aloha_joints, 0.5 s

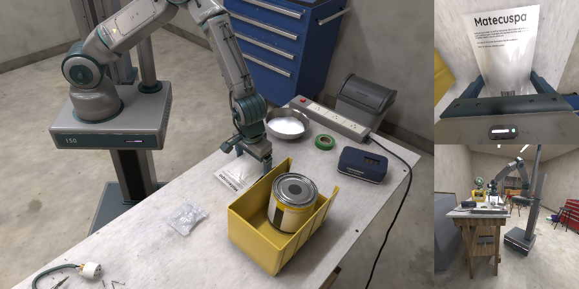R joints -94 50 -40 101 57 49 -108, 248 505 896, -12 12 -99, -74 -67 1, 101. Torso joints 568. Camera 933 396 1589, -74 0 -67, -1 100 1
[-1.645, 0.873, -0.698, 1.761, 0.986, 0.847, -1.894, 0.92, 0.568]

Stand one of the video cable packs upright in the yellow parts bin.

[-1.681, 0.839, -0.764, 1.886, 1.079, 0.781, -1.688, 0.90, 0.569]
